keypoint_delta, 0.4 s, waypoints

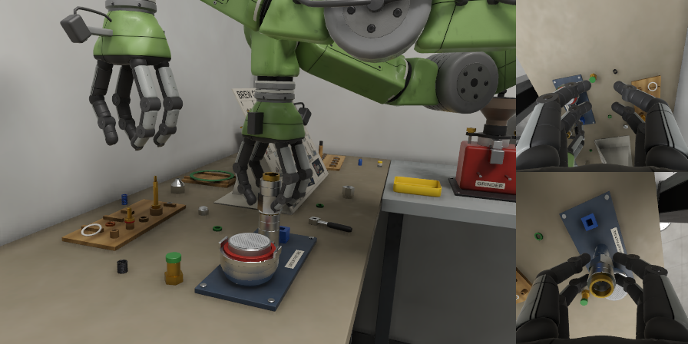R 26 179 609, 0 100 0, 77 0 -63, 32, tips 18 -24 147, 18 24 147, -18 24 147, -18 -24 146. L -156 76 521, 0 100 0, -84 0 54, 32, tips 18 24 146, 18 -24 147, -18 -24 146, -18 24 147. Base. Camera 287, 1 22 97, 100 -3 0

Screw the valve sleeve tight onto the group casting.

R499500501494500457507500540t500500499i500500500m500501500r500500500 L500500500t500501500i500500501m500500500r500500500 B500500500
